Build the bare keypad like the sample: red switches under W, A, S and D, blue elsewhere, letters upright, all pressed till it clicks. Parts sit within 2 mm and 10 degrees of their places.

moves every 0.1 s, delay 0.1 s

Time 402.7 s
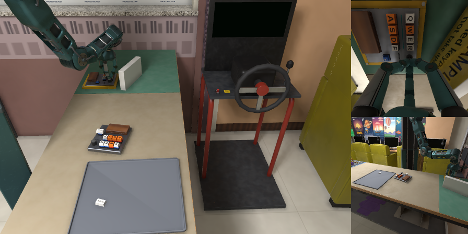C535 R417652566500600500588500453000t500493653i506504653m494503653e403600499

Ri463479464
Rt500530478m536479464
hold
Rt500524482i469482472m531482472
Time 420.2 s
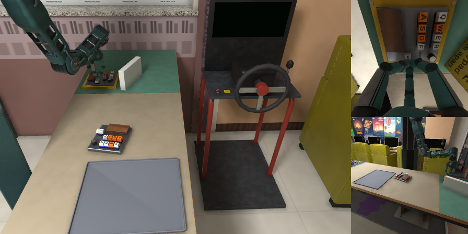C535 R402652565501600500588500453000t500493651i506503652m495503652e397603495

R528502502
R525501502m489506503
R519501501t500498501i504502501m496502501
R514501501500499500500
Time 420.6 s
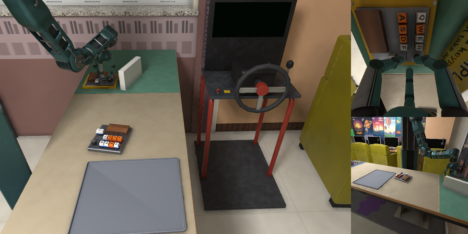C535 R413653566500600500588500453028t500477652i519511652m481511652e401601497

R509503501t500501500i499500500m501500500
R505504501
R502507500t500501500
R500509500
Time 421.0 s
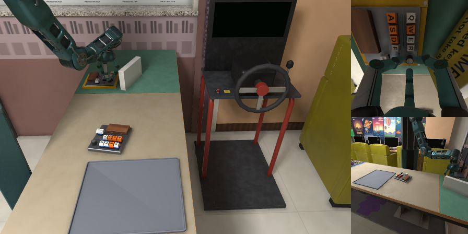C535 R417654566500600500589500454029t500477652i520511653m480511653e403599499

R499510499
R500509500t500501500i499499500m501499500
R500506500
R500503500
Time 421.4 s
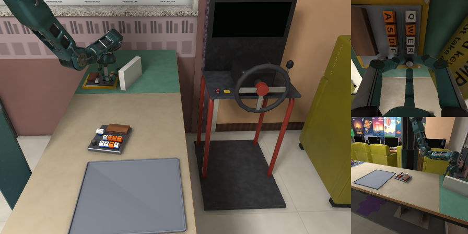C535 R417658566500600500589500454028t500478653i519511652m481511653e403600499

R500502500
hold
hold
hold
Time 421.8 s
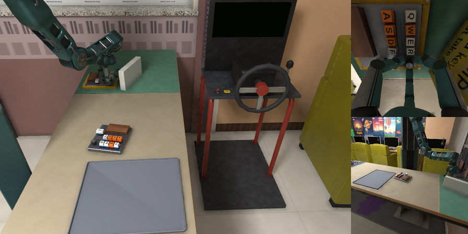C535 R417659566500600500589500454026t500479653i518511652m482511653e403600499

Rt500505500i496498500m505497500
hold
Rt500505500i496497500m505497500
Rt500501500i495497500m505497500
Rm501500500
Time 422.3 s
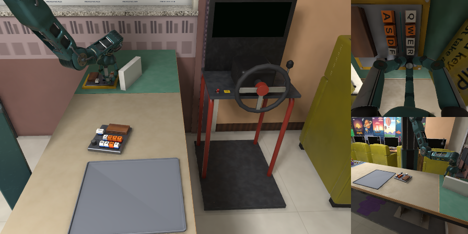C535 R417659566500600500589500454017t500483653i515508653m486508653e403600499

Rt500503499i497498499m504498498
Rt500507497i495497496m507496495
Rt500505498i496498497m506497497
hold
Rm505497498
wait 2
R500498500
R500497500
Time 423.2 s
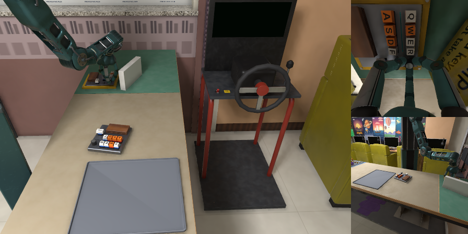C535 R417659566500600500589500454016t500483653i514508652m486508653e403600499

R500497500
R500497500t500505498i495497498m506496497
Rm507496497
hold
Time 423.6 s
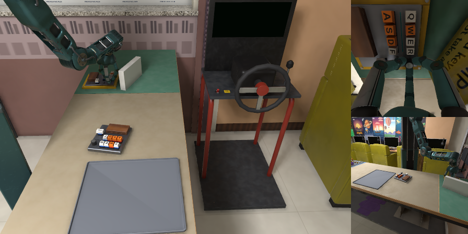C535 R417659566500600500589500454016t500483653i514508653m486508653e403600499

Ri495497497
R500498500
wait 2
R500500499
R500502499
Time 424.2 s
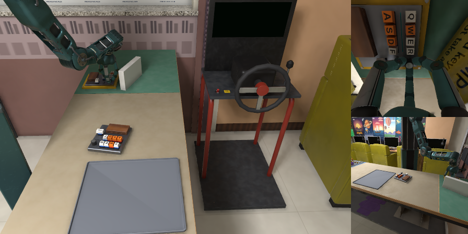C535 R417658566500600500589500454016t500483653i514508652m486508653e403600499

hold
R500500500
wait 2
Rt500503499i498498499m503498498
Rt500499500i500500501m501500500
Ri501501500m499500500
Rt500498500i501501500m499501500
Rt500498500i502501500m498501500
Rt500497500i503502500m497501500
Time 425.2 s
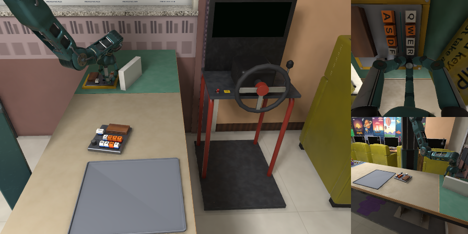C535 R417659566500600500589500454020t500481653i515509653m485509653e403600499

Rt500497500i503502500m496503500
Rm497502499
hold
hold
hold
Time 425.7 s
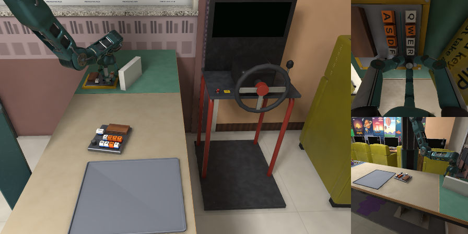C535 R417659566500600500589500454027t500478653i518511653m481511653e403600499

hold
R500496500t500495500i505503500m496502500
R500492500t500491500i508505500m492504500
R500486500
R499483499
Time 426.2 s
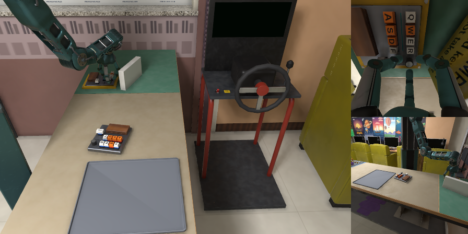C535 R417657566500600500589500454038t500472653i523513653m476514652e403600499

R493480498500503500500
R485478497499505500500
R478473495499507500500
R474469494500509500500
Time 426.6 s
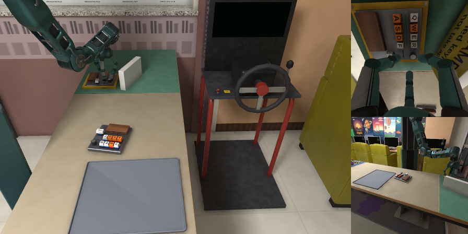C535 R413648565500600500587500450045t500469653i526515653m473515653e402601497

R476472494500508500500
R481478495500506500500
R486483497500505500500
R489487498500504500500
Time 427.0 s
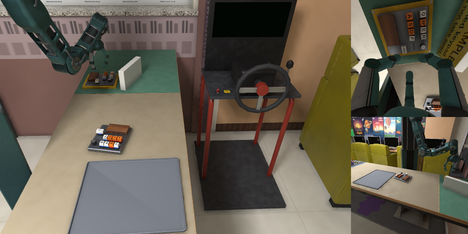C535 R404637563501600500581500441045t500469653i526515653m473515653e397603495

R493492499
hold
hold
hold
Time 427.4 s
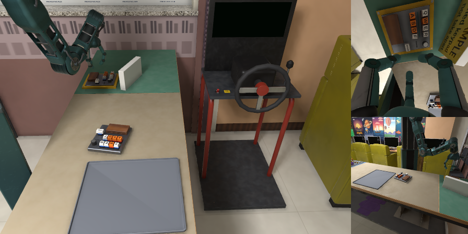C535 R402635563501600500579499439045t500469653i526515653m473515653e396603494

hold
hold
hold
hold
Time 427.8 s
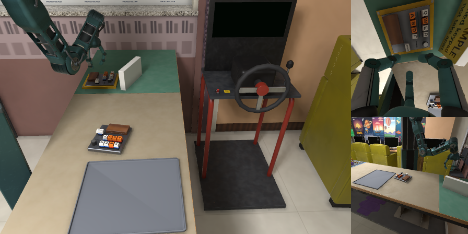C535 R402635563501600500579500439045t500469653i526515653m473515653e396603494

hold
hold
hold
hold
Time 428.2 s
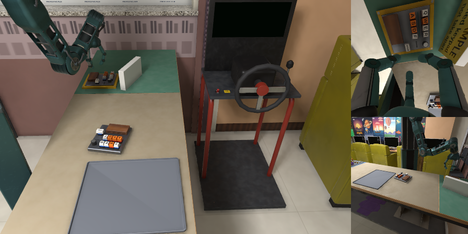C535 R402635563501600500579500439045t500469653i526515653m473515653e396603494

done
